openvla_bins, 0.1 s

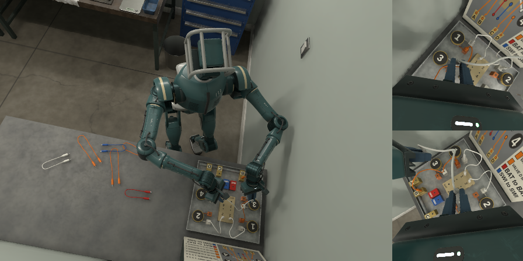R 128 339 1189, 40 61 69, -47 78 -41, 11. L 287 360 1242, 7 84 54, -95 23 -23, 11. Base. Camera 2203, 12 -41 -91

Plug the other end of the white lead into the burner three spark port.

127 132 133 128 128 129 0 127 133 134 129 126 124 1 128 128 128
